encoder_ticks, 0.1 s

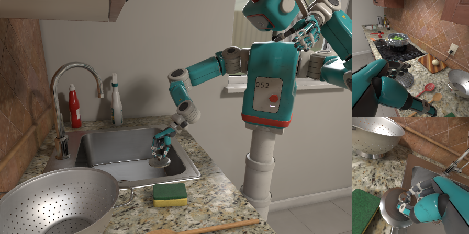R joints 58 53 -81 96 19 -70 133, 416 -238 277, 43 18 -88, 44 -90 3, 7, tips 10 20 82, 10 44 83, 4 30 41, -6 28 37, -14 27 34. L joints 83 29 -32 123 49 -109 115, 359 59 617, 46 -69 -56, -82 -57 4, 63, tips 10 8 81, 14 -69 82, 3 -70 83, -8 -70 80, -19 -69 68. Torso joints 531. Camera 951 111 612, -83 -46 -31, -49 87 2
2703,2655,1129,3137,2259,1254,3565,7,10,20,82,10,44,83,4,30,41,-6,28,37,-14,27,34,2994,2381,1680,3444,2605,804,3357,63,10,8,81,14,-69,82,3,-70,83,-8,-70,80,-19,-69,68,531

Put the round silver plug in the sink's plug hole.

2797,2810,988,3106,2333,1328,3661,0,13,45,69,15,19,71,4,30,41,-6,28,37,-14,27,34,2993,2381,1679,3445,2604,804,3358,63,10,8,81,14,-69,82,3,-70,83,-8,-70,80,-19,-69,68,531
